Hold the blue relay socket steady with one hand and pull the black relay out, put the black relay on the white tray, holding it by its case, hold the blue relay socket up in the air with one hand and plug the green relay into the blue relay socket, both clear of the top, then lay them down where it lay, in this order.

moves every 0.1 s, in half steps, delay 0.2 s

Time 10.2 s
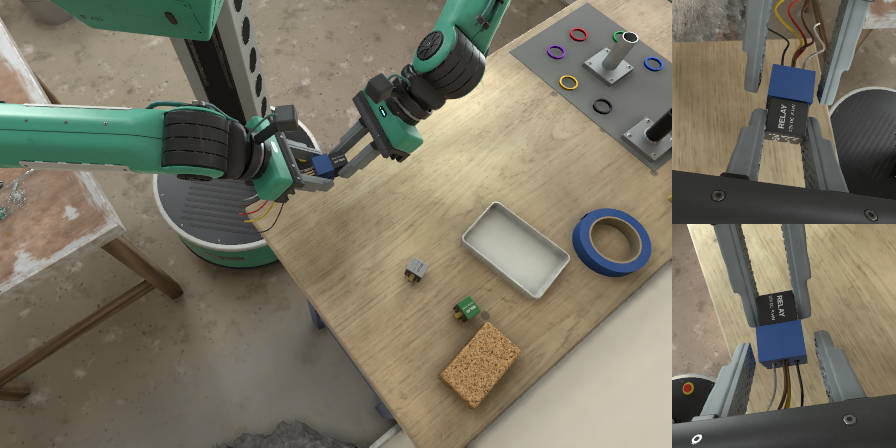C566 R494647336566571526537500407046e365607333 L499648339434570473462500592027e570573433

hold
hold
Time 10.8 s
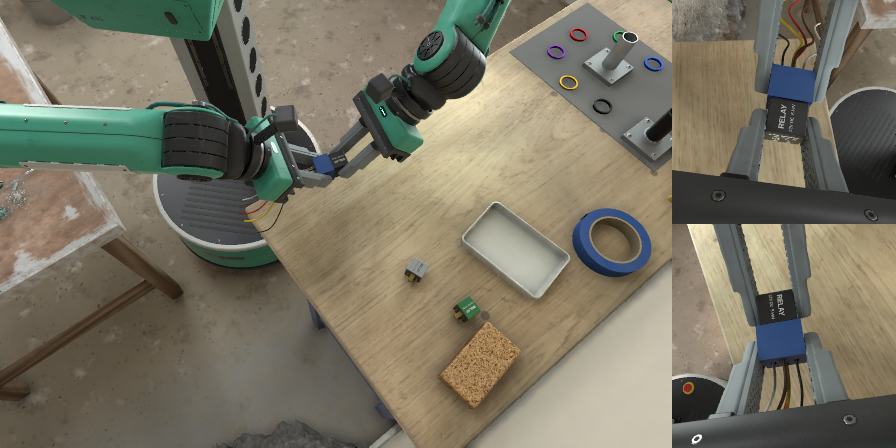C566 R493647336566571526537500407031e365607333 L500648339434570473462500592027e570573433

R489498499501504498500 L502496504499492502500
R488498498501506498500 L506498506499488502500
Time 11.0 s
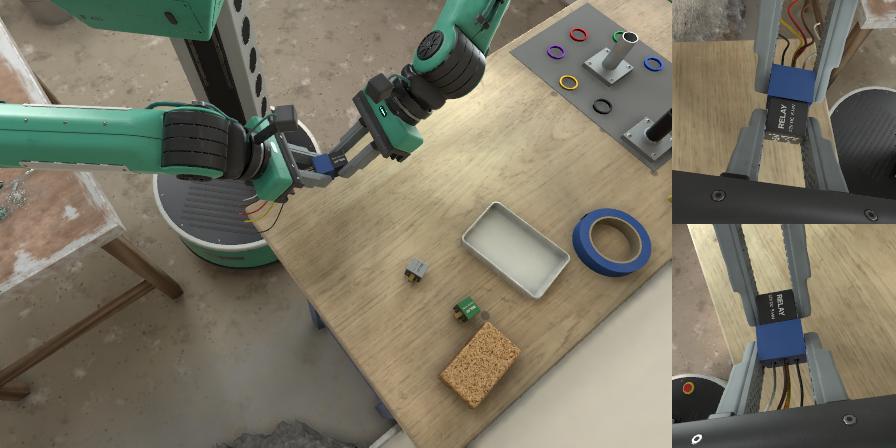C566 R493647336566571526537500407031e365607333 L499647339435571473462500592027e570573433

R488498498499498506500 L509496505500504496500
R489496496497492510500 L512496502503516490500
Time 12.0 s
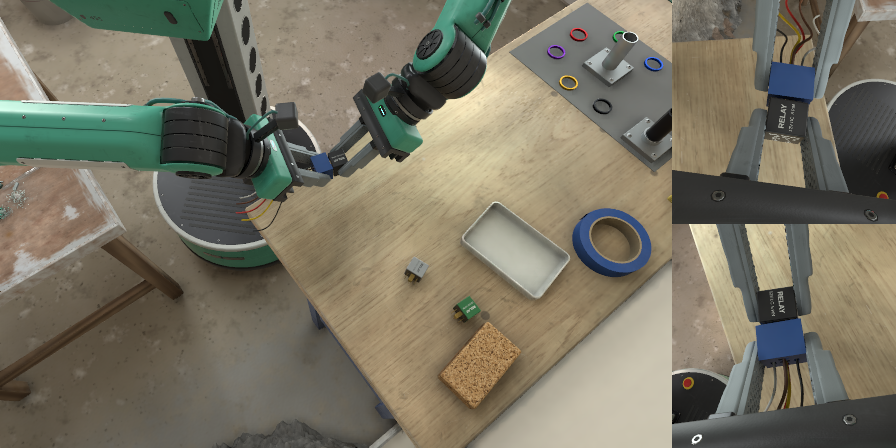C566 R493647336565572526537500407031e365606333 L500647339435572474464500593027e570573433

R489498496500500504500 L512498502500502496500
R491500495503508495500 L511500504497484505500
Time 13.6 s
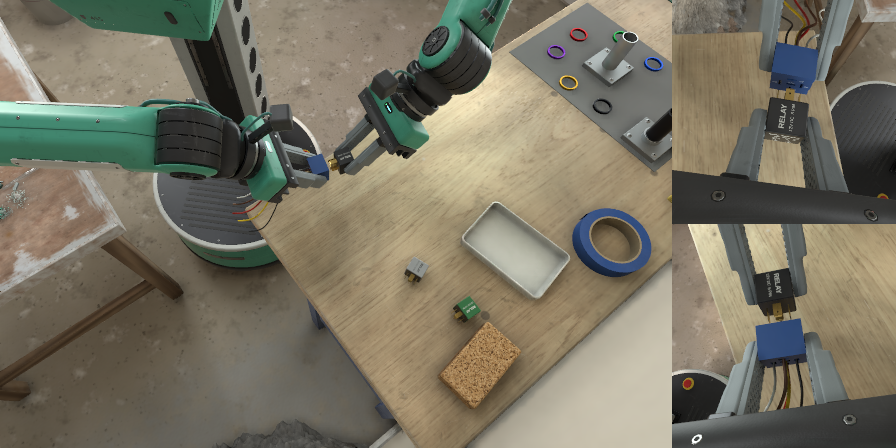C566 R491647336565572525537500407031e363606332 L502647340436572474462500593027e569572435

hold
hold
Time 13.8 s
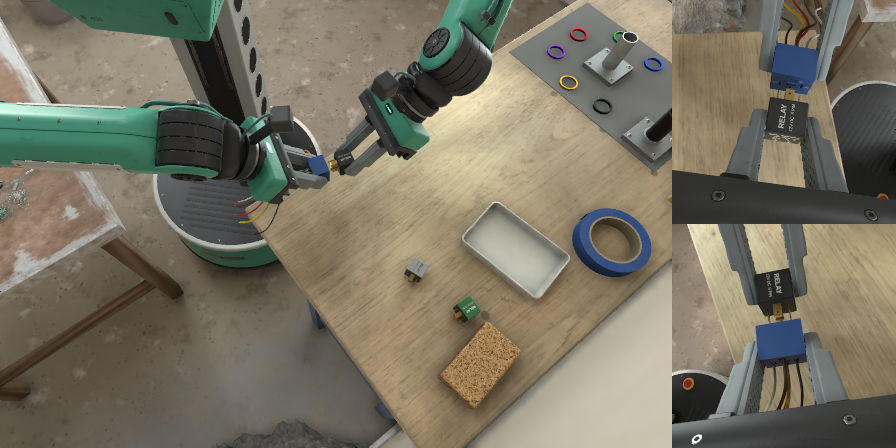C566 R492647336565572526537500407031e363606332 L502647340436572474462500593027e569572435

hold
hold
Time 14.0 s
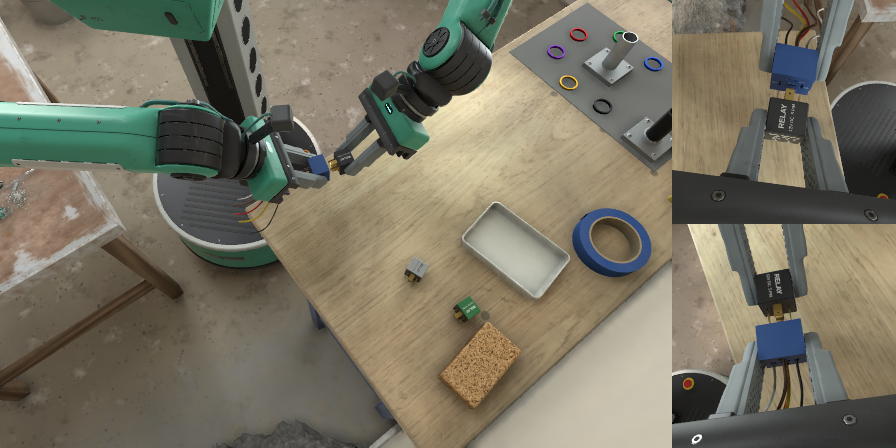C566 R492647336565572525537500407031e363606332 L502647340436572474462500593027e569572435

L522498510
L548498516500498500500
L572502502
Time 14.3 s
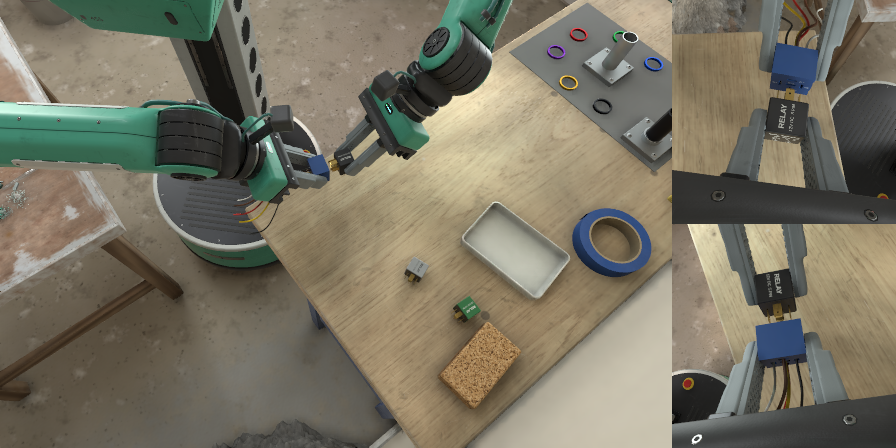C566 R492647336565572526537500407031e363606332 L504648340436572474462500593027e569572436

L586508482500496500500
L590512463
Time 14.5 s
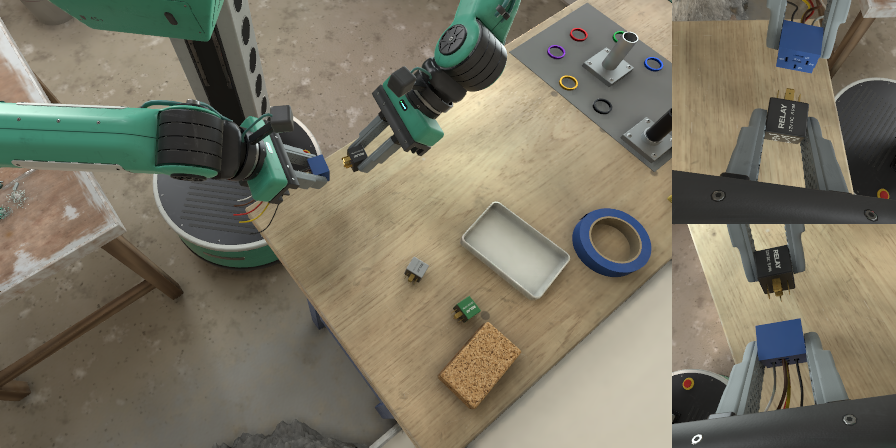C566 R492647336565572526537500407031e363606332 L509647342436572473461500592027e568572439

L589514456501496498500
L587514455501494498500
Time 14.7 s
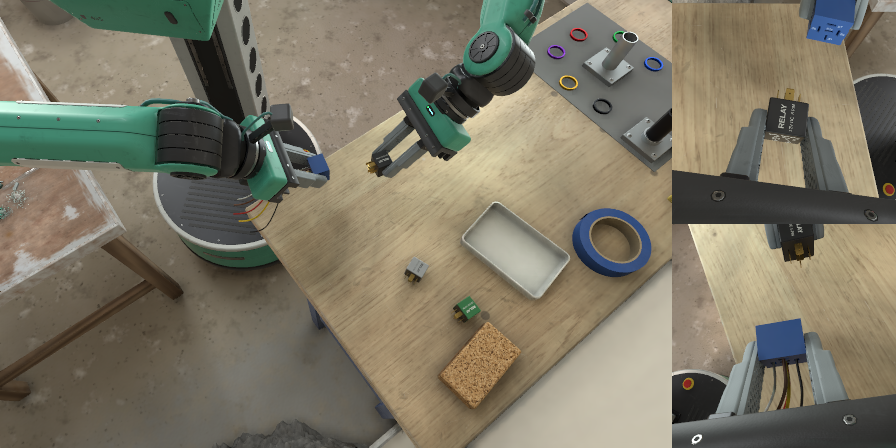C566 R492647336565572525537500407031e363606332 L519649339436571472460500592027e568573440

L586512457499494497500
L586512457499494497500
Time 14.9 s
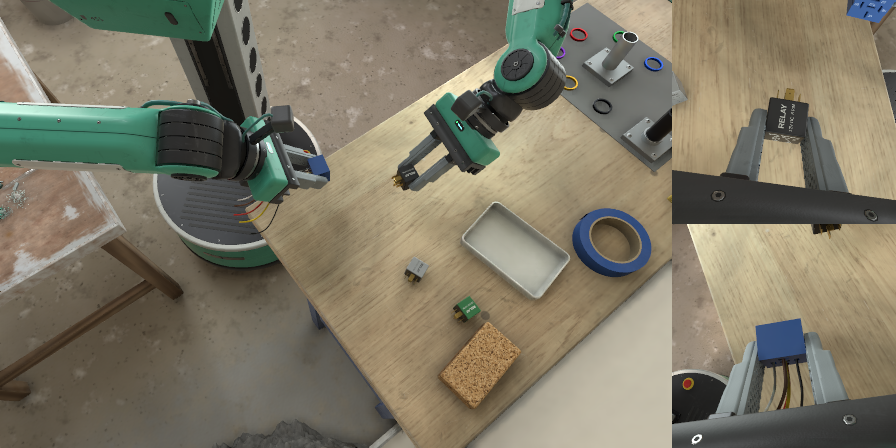C566 R492647336565572526537500407031e363606332 L532651332437572471458499591027e570576435

L587512455
L588512454500496500500
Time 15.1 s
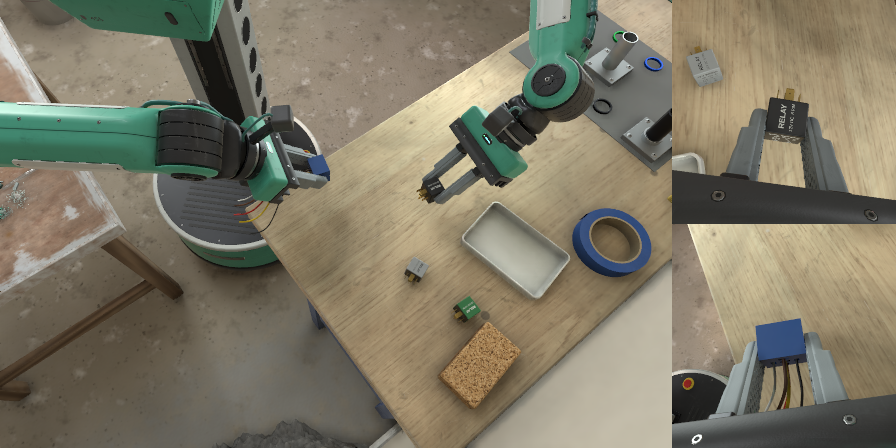C566 R492647336565572525537500407031e363606332 L539652329437572470457500590027e571577433

L588512454498494499500e511536456
L584512458499494497500
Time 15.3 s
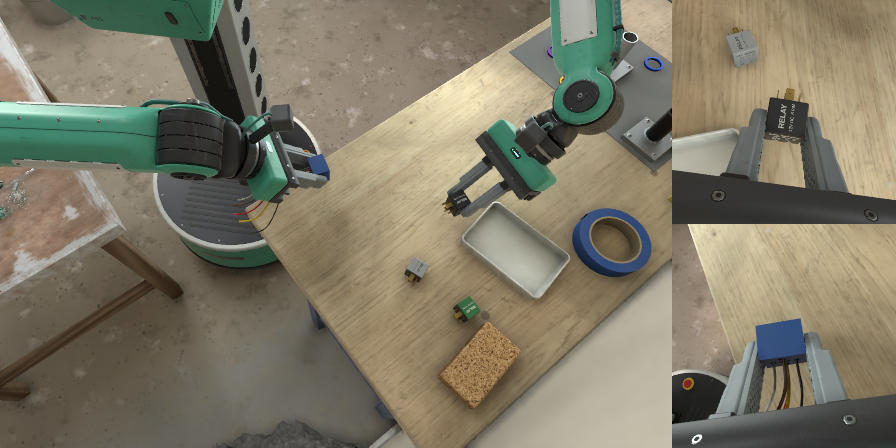C566 R492647336565572525537500407031e363606332 L549654324438572470456500590027e572580429

L576510463501494498500
L558508471
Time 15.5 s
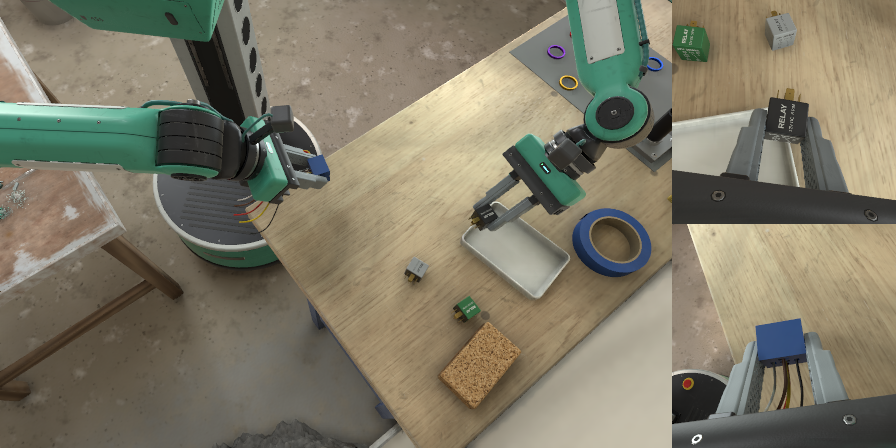C566 R492647336565572525537500407031e363606332 L561656317439572468454500589027e574585422

L538504482
L516500493
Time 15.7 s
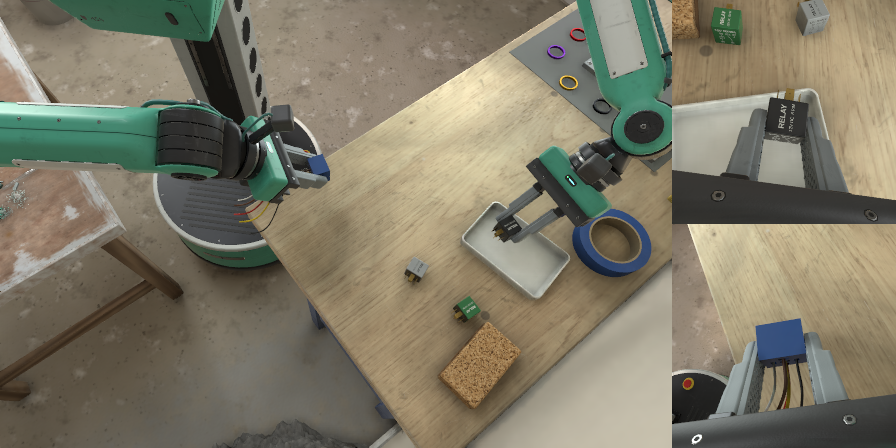C566 R492647336565572525537500407031e363606332 L567657315439572468452500588027e574586419

L503498499
L499496502498498499500
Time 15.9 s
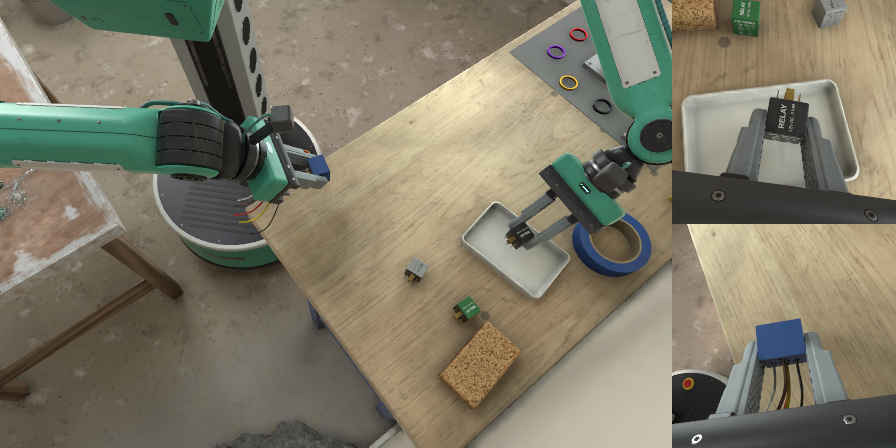C566 R492647336565572526537500407031e363606332 L570658313439573467452500588027e575588415

hold
hold
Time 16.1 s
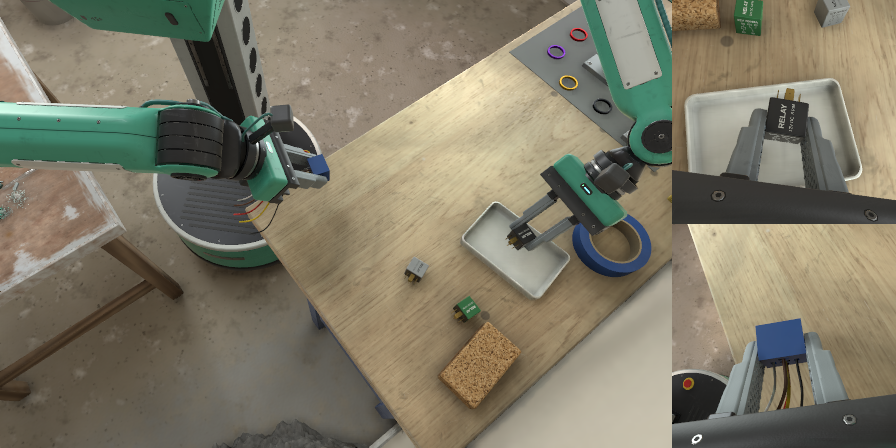C566 R492647336565572525537500407031e363606332 L570658313440573467452500588027e575588415

L499510502
L500524500
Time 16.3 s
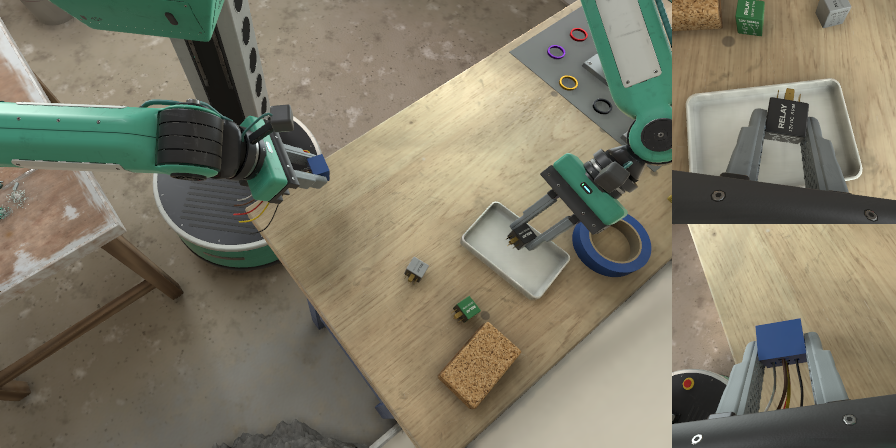C566 R492647336565572525537500407031e363606332 L570658313440573466452500588027e574588416

L501532498
L503532499501502498500
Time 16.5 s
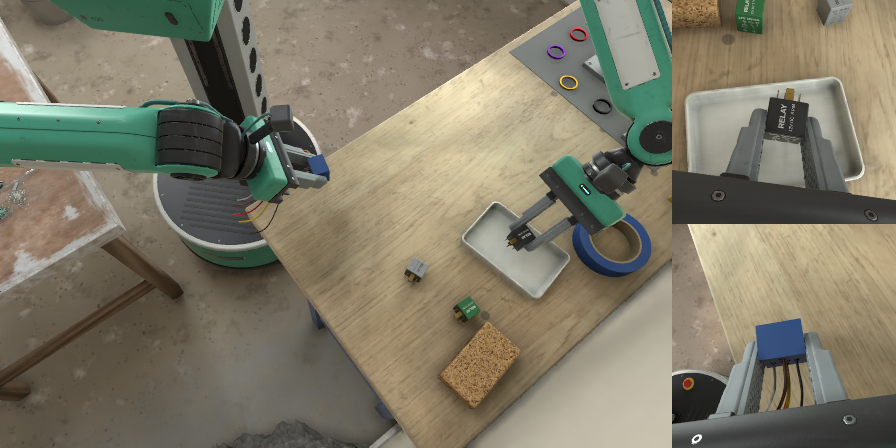C566 R492647336565572525537500407031e363606332 L570659313440573467452500588027e575588415

L502530501
L499524502
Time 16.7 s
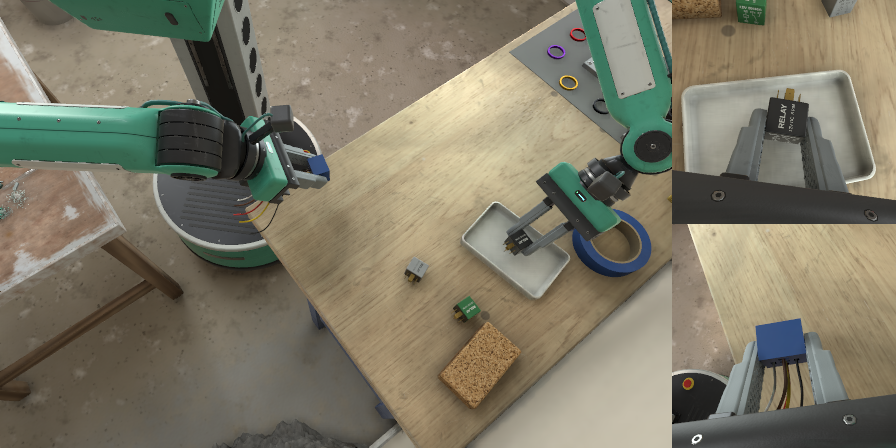C566 R492647336565572525537500407031e363606332 L571664312440573467452500588027e575590413

L499512502
L501502503500500500514
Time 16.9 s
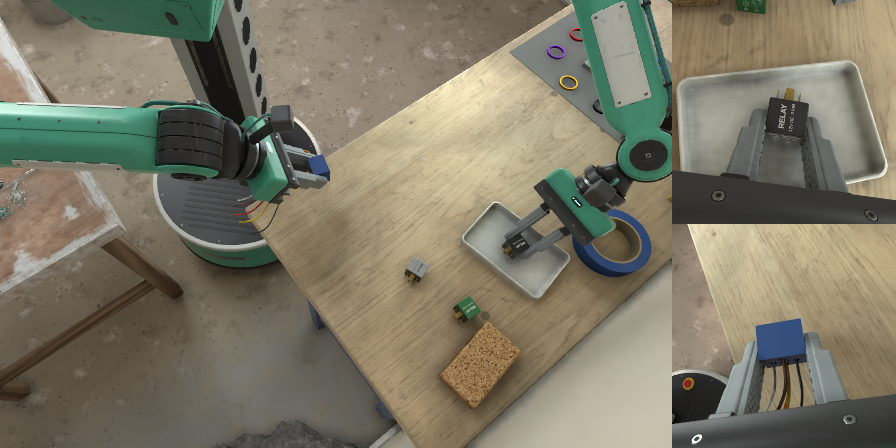C566 R492647336565572526537500407031e363606332 L571667312440573468453500588027e575590412

hold
hold
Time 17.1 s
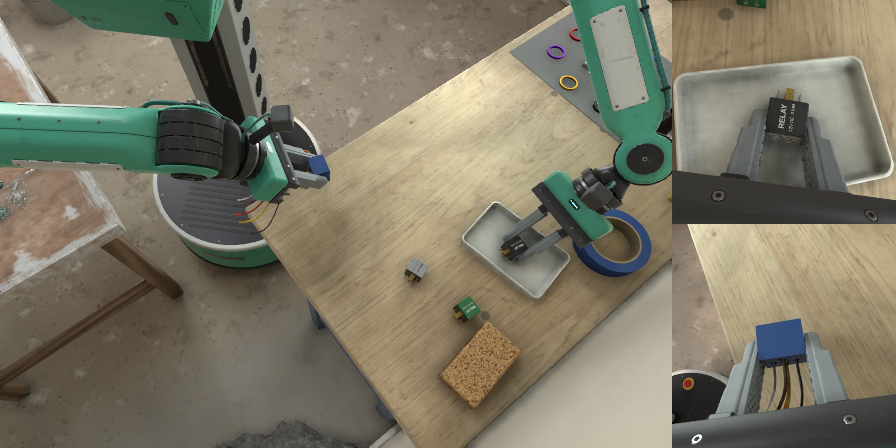C566 R492647336565572526537500407031e363606332 L571668312440573468452500588027e575590411

hold
hold
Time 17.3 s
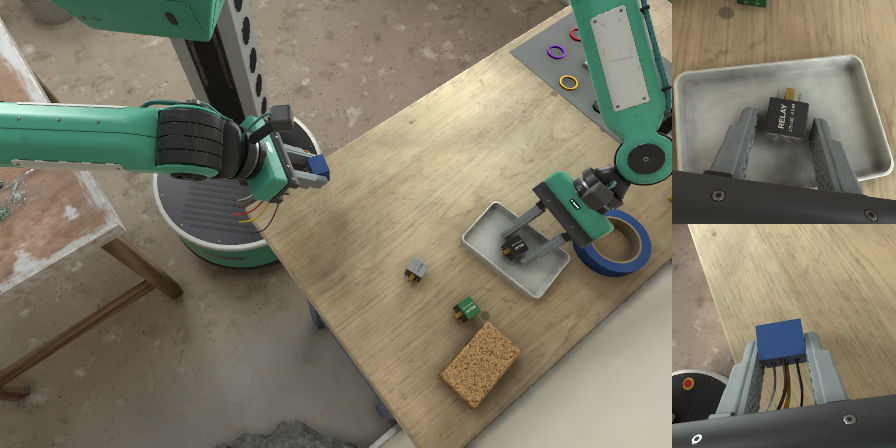C566 R492647336565572525537500407031e363606332 L571668312440573468452500588041e575591411

hold
L496472502
L494446499500498500517
L480436482502498497500
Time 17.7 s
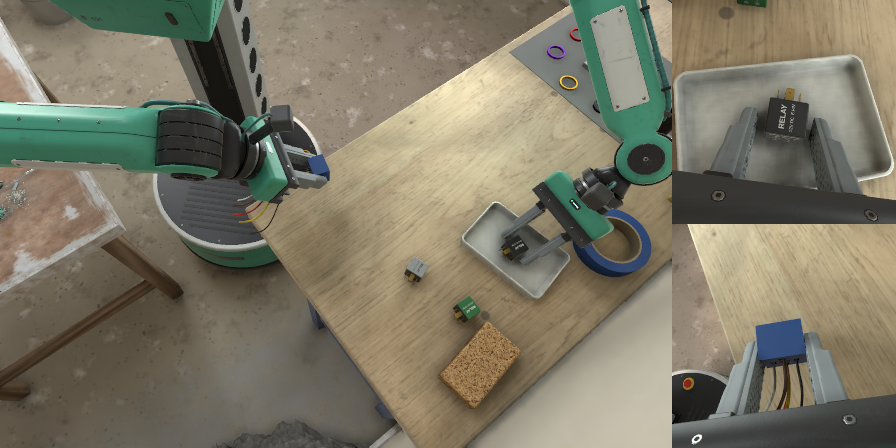C566 R492647336565572525537500407031e363606332 L571668312440573468453500588041e575591411

L462444462504498493500
L446468442503496490500
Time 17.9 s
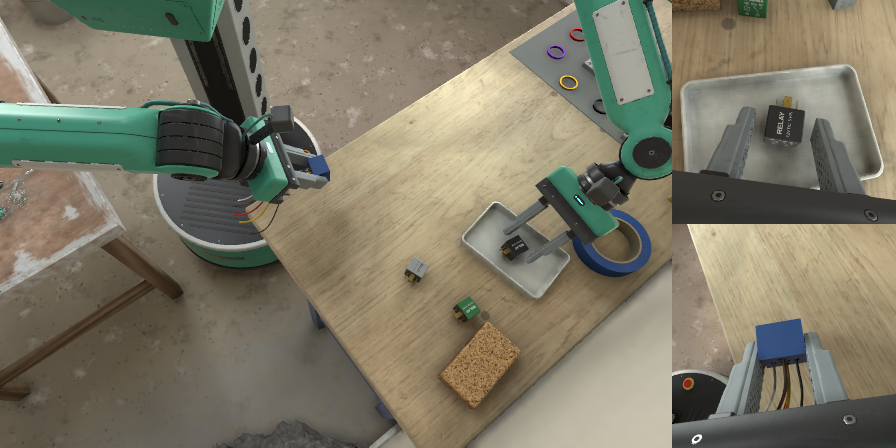C566 R492647336565572526537500407031e363606332 L571663312440573467452500588055e575589413

L438488431503494490500
L437498428506494490500
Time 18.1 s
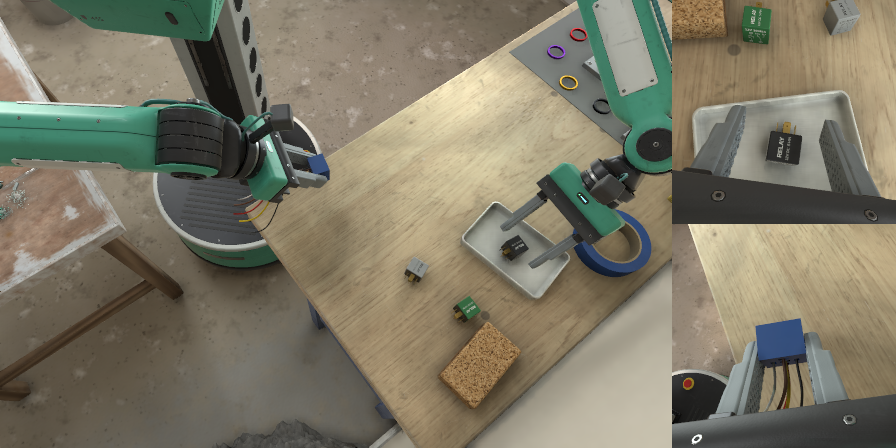C566 R492647336565572525537500407031e363606332 L566656306443576468451500587058e575590410

L441498434506494490500
L452496450502494492500
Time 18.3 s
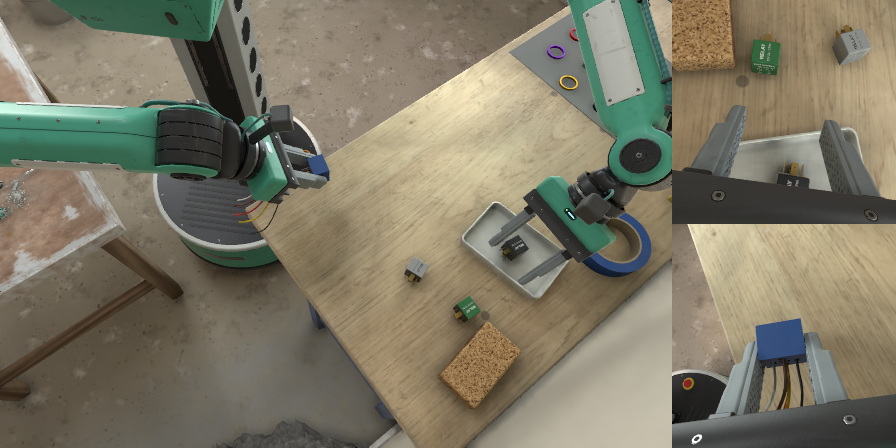C566 R492647336565572525537500407031e363606332 L560656300445577468450500586058e575591408

L468496468500496496500
L483496486
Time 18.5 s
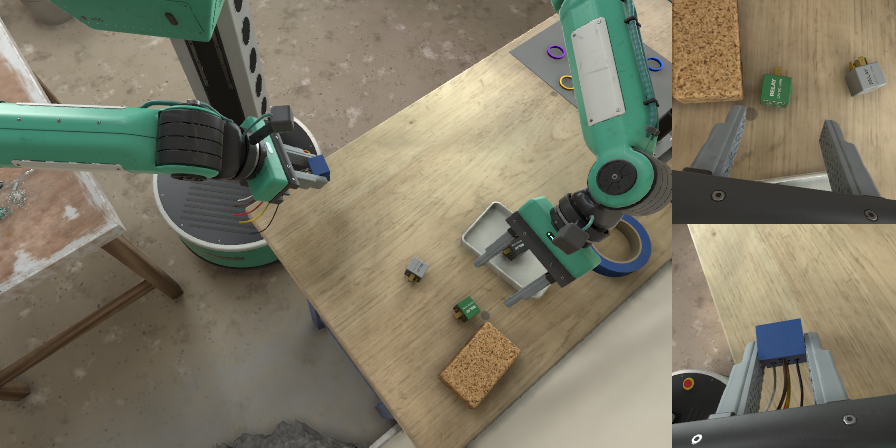C566 R492647336565572526537500407031e363606332 L554656292449580469448500585058e574595401

L495496497
R499498502
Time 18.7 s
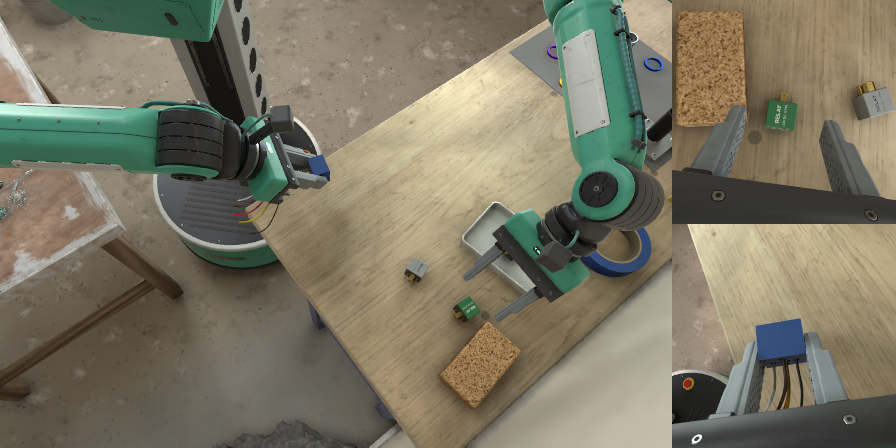C566 R492647336565572526537500407031e363606332 L551656288451582469447500584058e574597398

L499498502501500498500
hold
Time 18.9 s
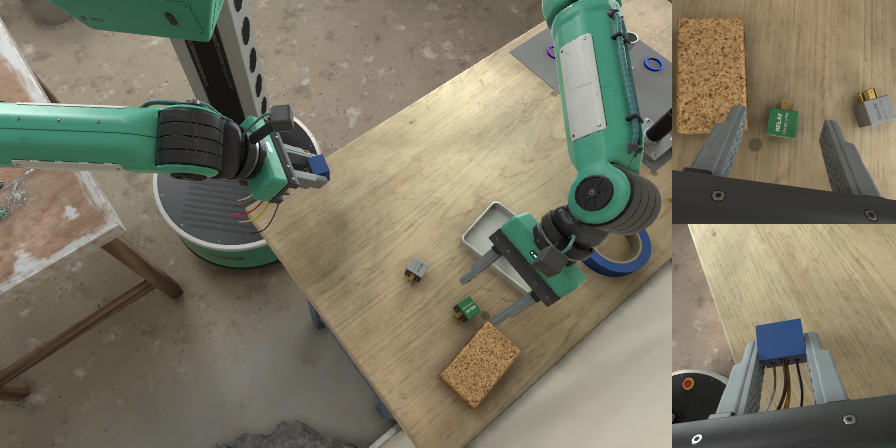C566 R492647336565572525537500407031e363606332 L550656287451582469446500584058e574597398

L498496503500500500500
L498496503
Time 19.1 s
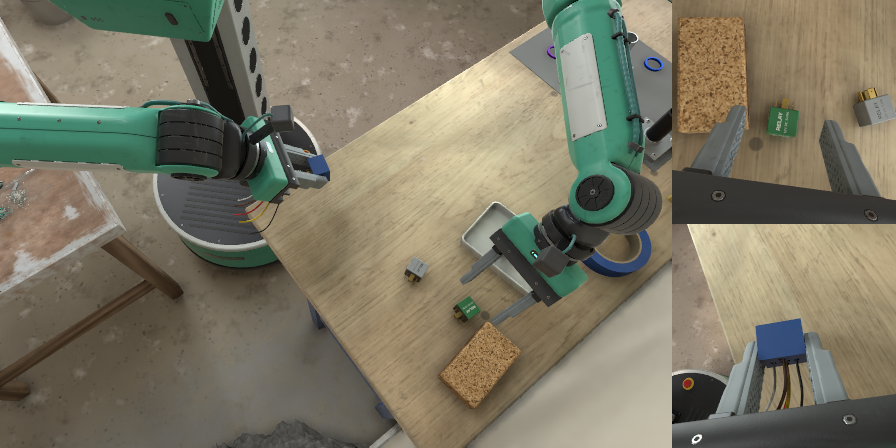C566 R492647336565572525537500407031e363606332 L550656287452582469446500584058e574597397

L498498503500500500479
L498508503
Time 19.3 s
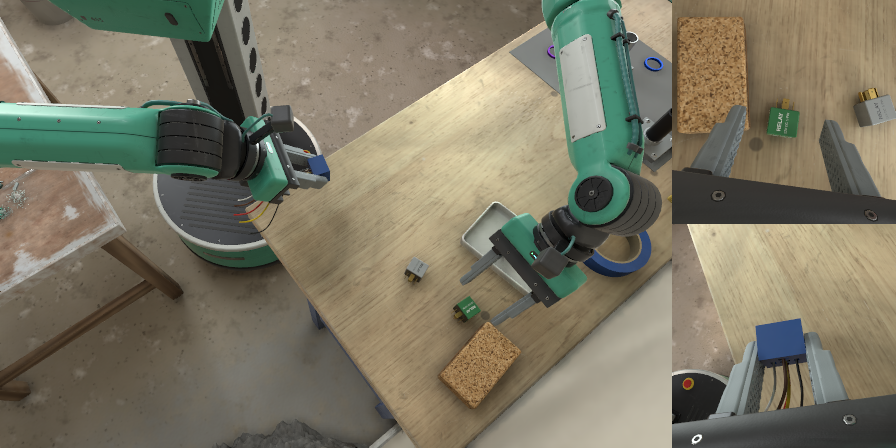C566 R492647336565572525537500407031e363606332 L550656287452582469446500584058e574597397

L500516504
L502524505500498500500
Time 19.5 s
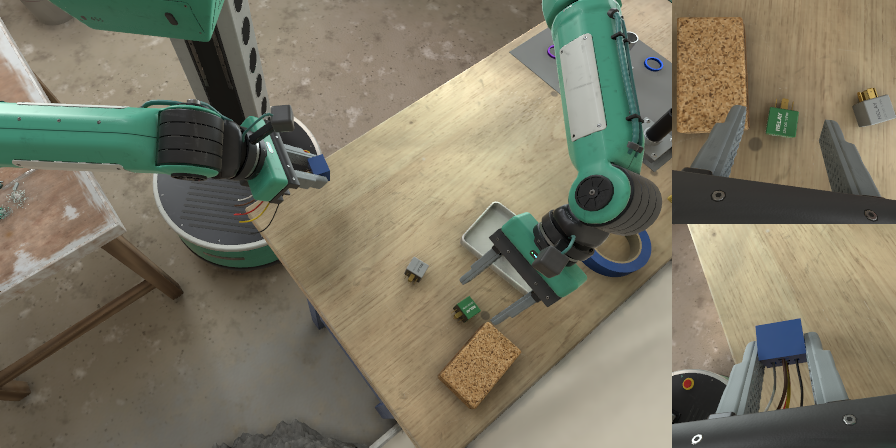C566 R492647336565572525537500407031e363606332 L550656288452582469446500584044e574597397

L501530507
L497534505
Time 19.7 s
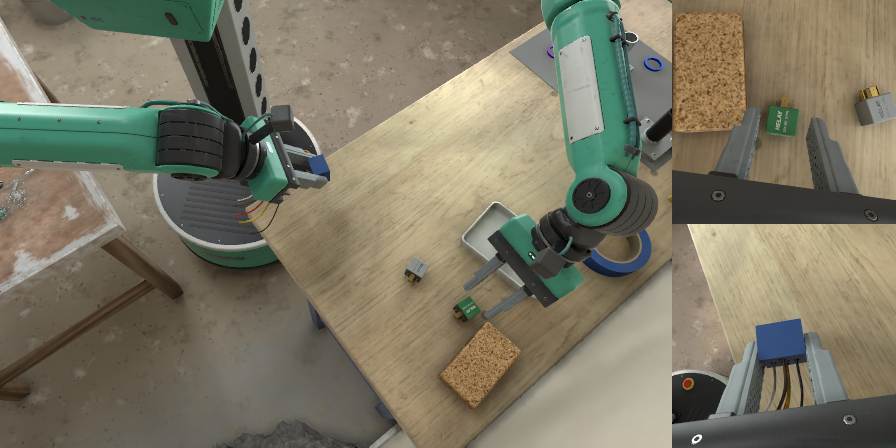C566 R492647336565572525537500407031e363606332 L550659288452582469446500584037e574597397

L495536502
L494534499
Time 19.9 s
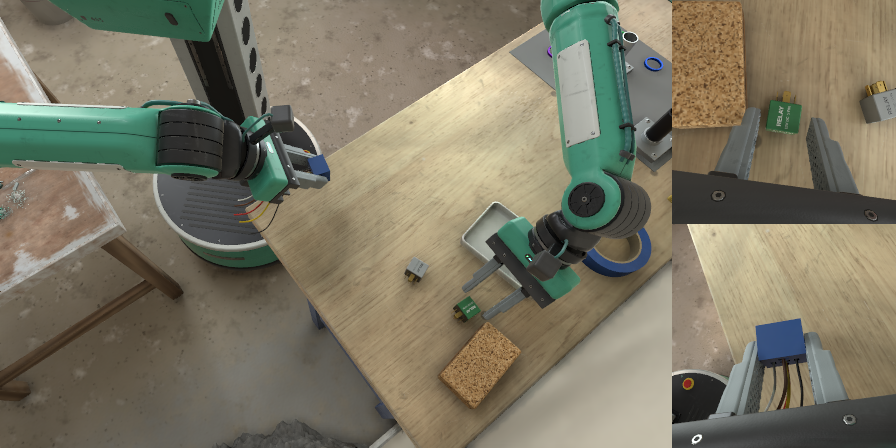C566 R492647336565572525537500407031e363606332 L551661288452582469446500584037e574597397

L494526499
L497512501
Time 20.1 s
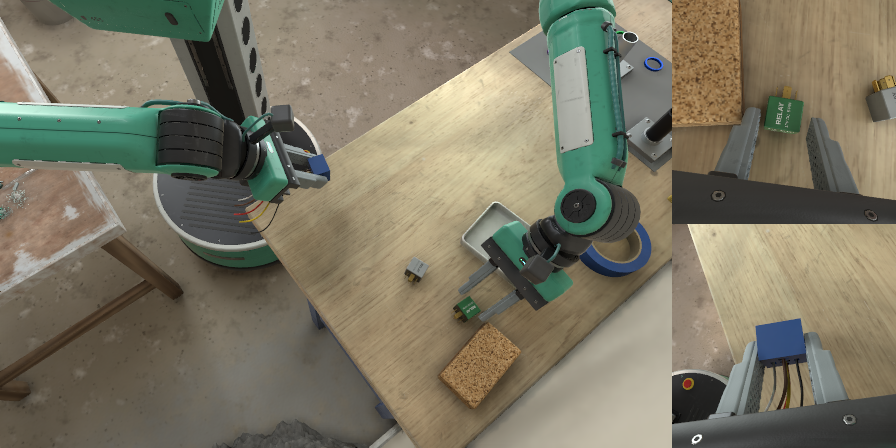C566 R492647336565572525537500407031e363606332 L550666288452582469446500584037e574598397

hold
hold
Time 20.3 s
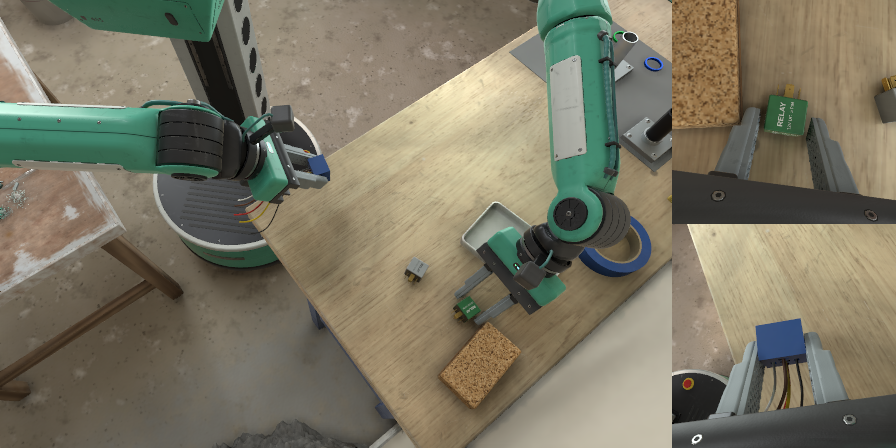C566 R492647336565572526537500407031e363606332 L550669288452582469446500584037e573599396

L499498502500500500463
L497498501
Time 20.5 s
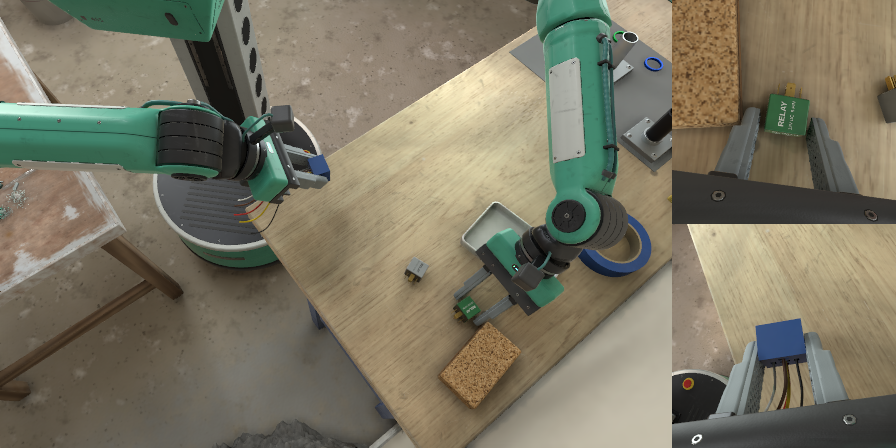C566 R492647336565572526537500407031e363606332 L550670288452582469446500584037e573599395

hold
hold
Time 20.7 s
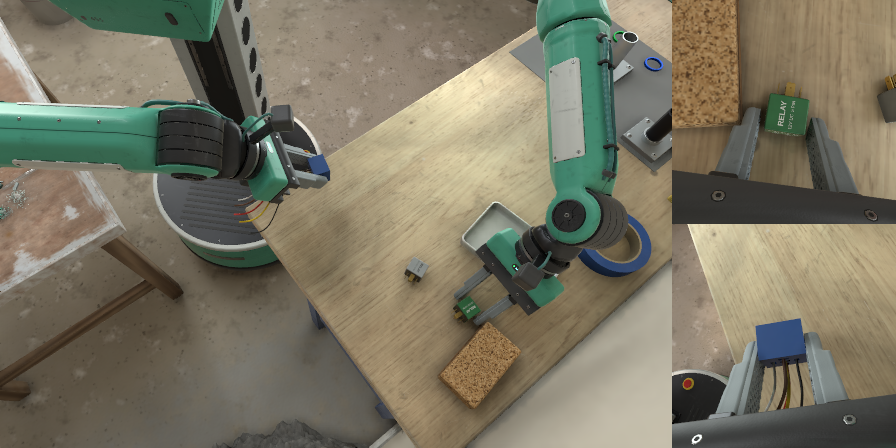C566 R492647336565572525537500407031e363606332 L550670288452582469446500584027e573599395

hold
hold
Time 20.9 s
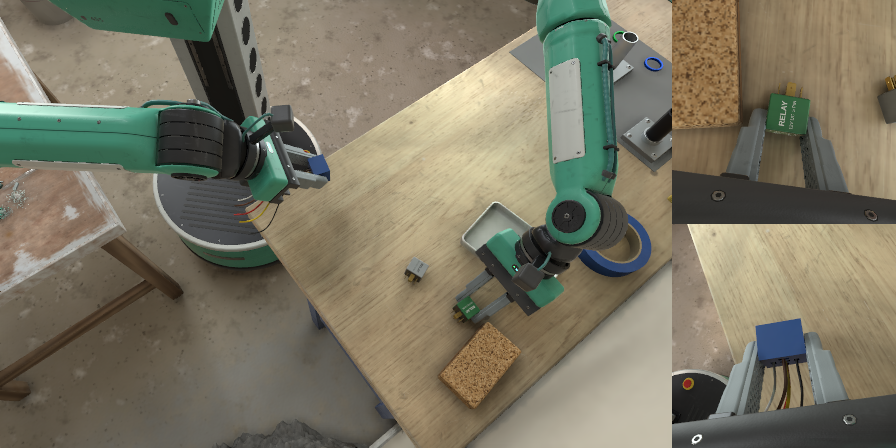C566 R492647336565572525537500407031e363606332 L550670288452582469446500584027e573599395

L498470503
L496442507
L482428527498502499500
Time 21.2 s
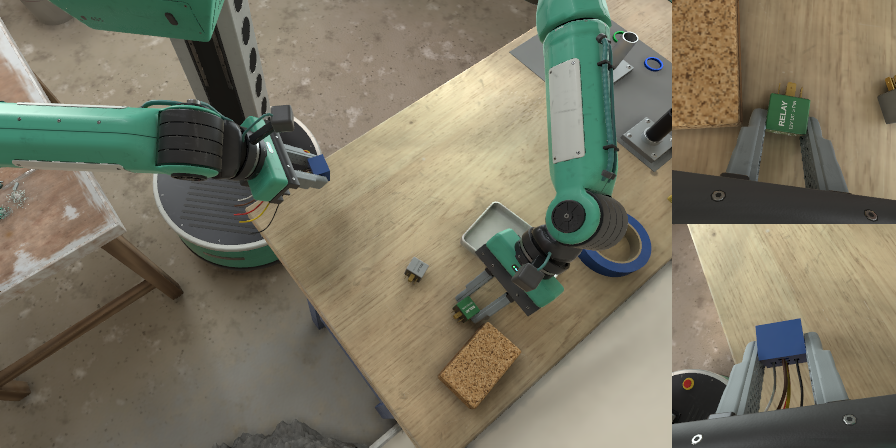C566 R492647336565572526537500407031e363606332 L550668288452582469446500584027e573598396

L464432551498504499500
R498498503500500500500 L450452573500506500500e506470559
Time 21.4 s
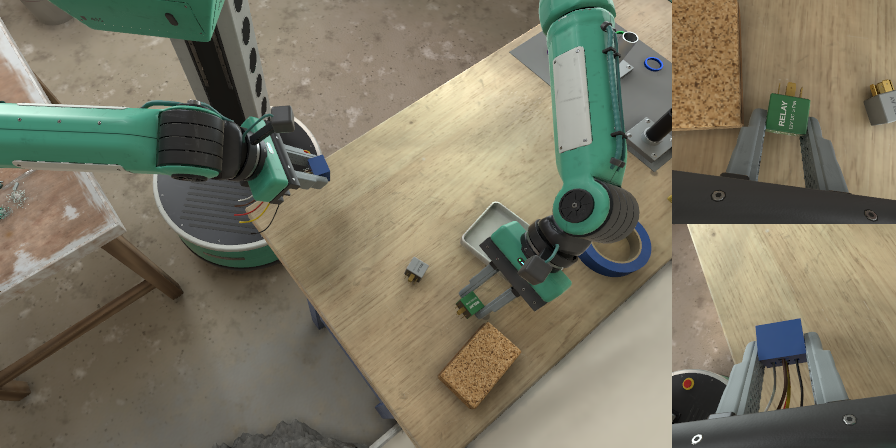C566 R492647336565572526537500407031e363606332 L548660290452582469446500584027e574596399

L440474586500510500500
L437486591500510500500
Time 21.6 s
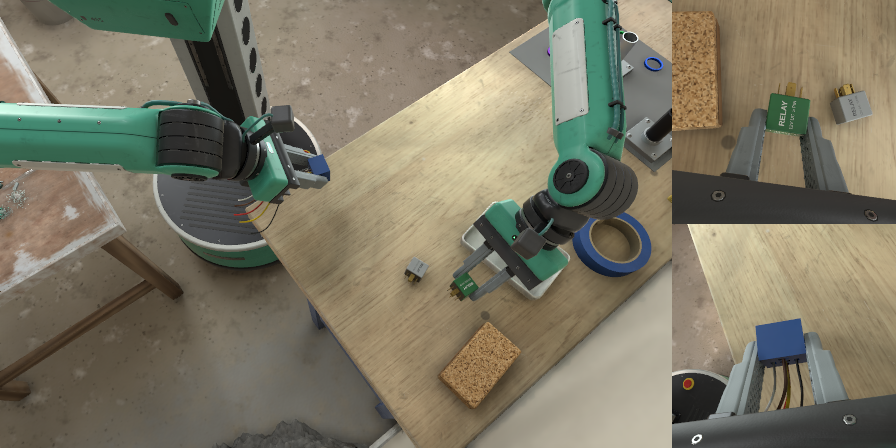C566 R492647336565572526537500407031e363606332 L545655295452582469447501585027e574594402

L436488593502510501500
L434486592502510501500
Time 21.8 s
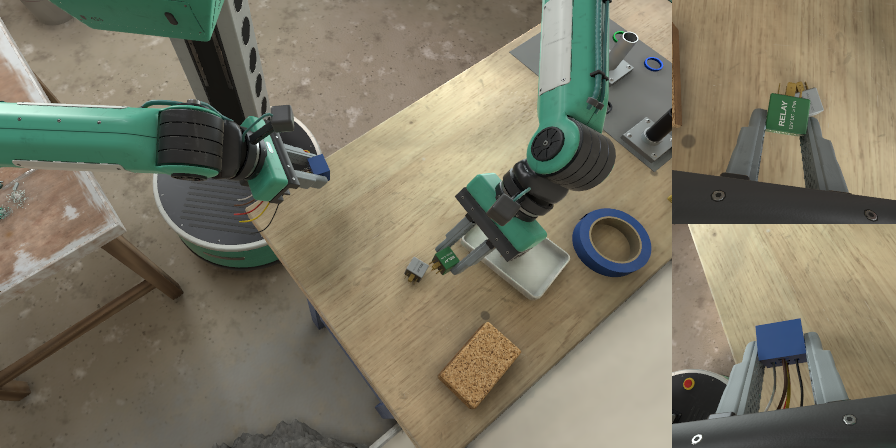C566 R492647336565572526537500407031e363606332 L538653304451582471450501587027e575590410

L433488593500510500500
L433488593500510500500
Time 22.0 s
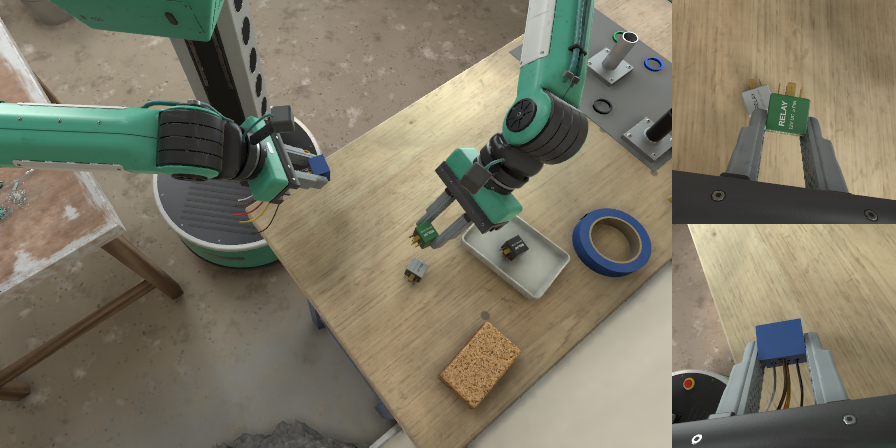C566 R492647336565572526537500407031e363606332 L531652314450582473453501588027e574586417

L436488593500510500500e487476559
L435488590502510501500e486480557
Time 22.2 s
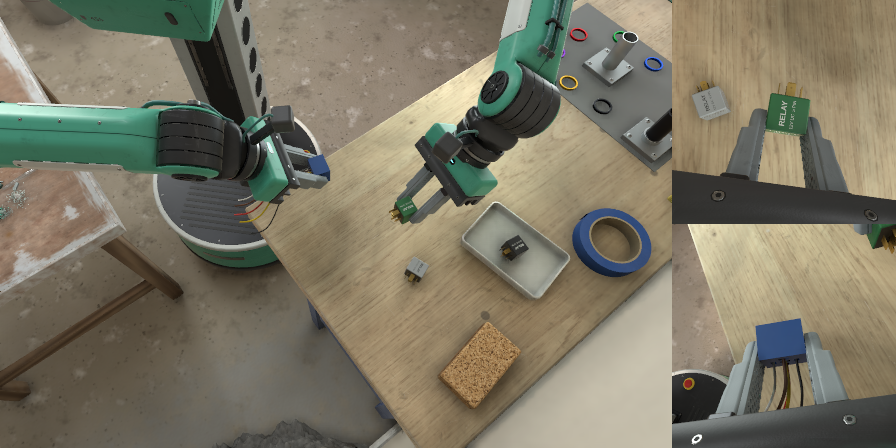C566 R492647336565572526537500407031e363606332 L523651326449582474457501590027e572580428

L435488583502508501500e485480547
L439490551500506500500
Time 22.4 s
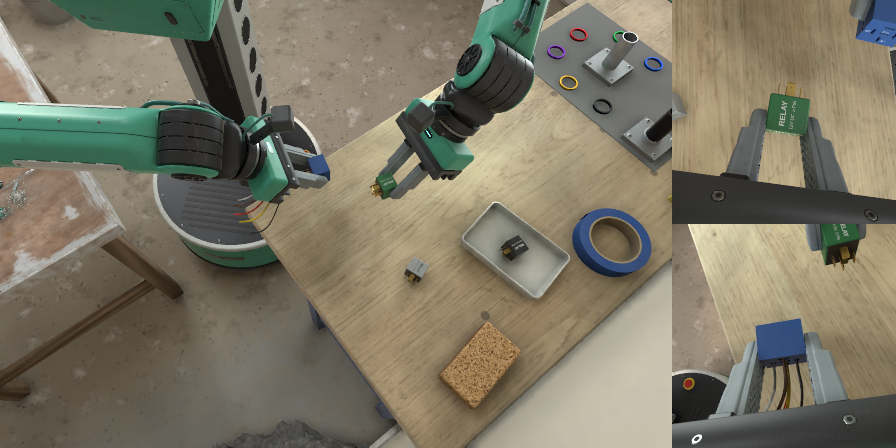C566 R492647336565572526537500407031e364606332 L517650333449582476459502591027e572579431

L445492515500504500500
L463498497
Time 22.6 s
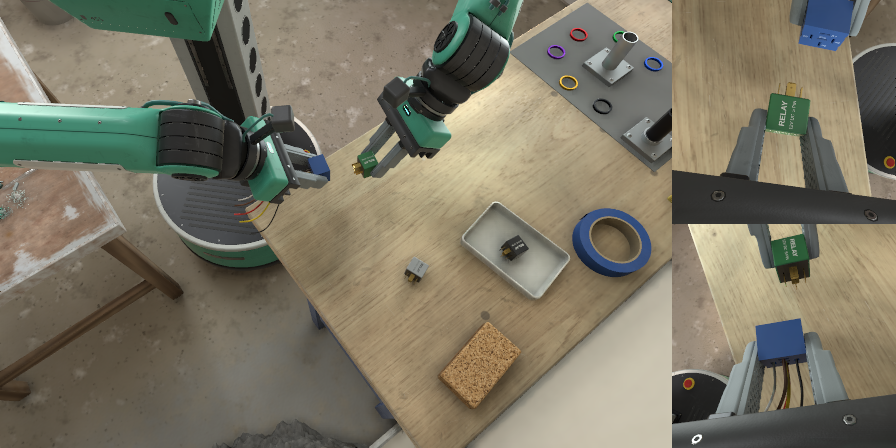C566 R492647336565572526537500407031e364606332 L509648342448583477462502592027e569576438

L481498496
L491498500
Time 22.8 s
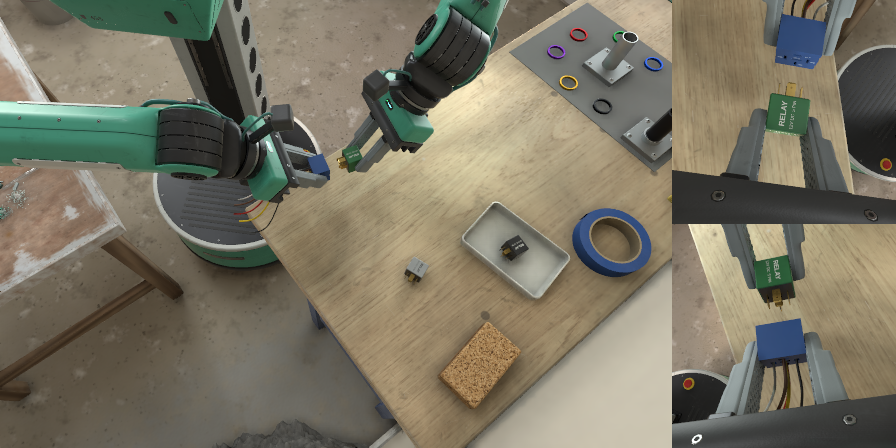C566 R492647336565572526537500407031e364606332 L505648341448583478463501593027e570576436

hold
L496498502
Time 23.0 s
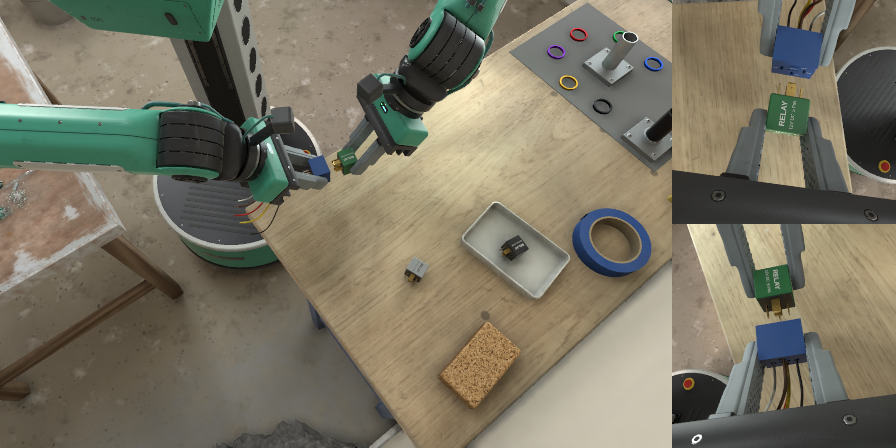C566 R492647336565572526537500407031e364606332 L504648341448583478463501593027e570576434

hold
hold
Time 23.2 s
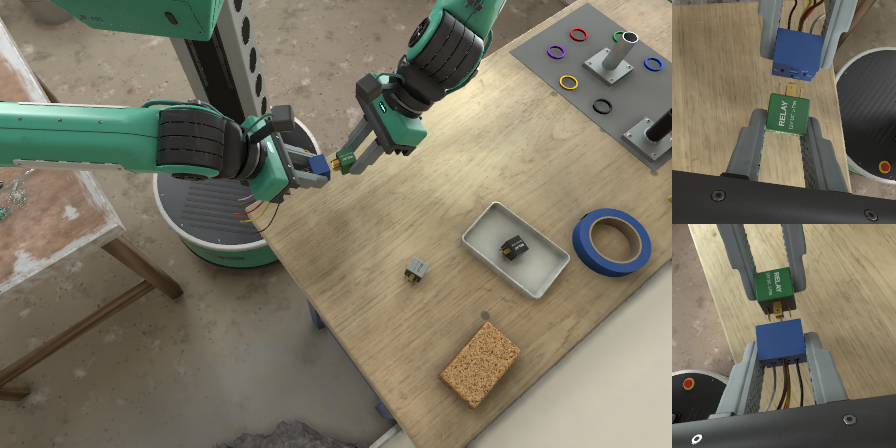C566 R492647336565572526537500407031e364606332 L504648341448583478463501593027e570576434

hold
L493494501
L488492498502500501500
L488494498
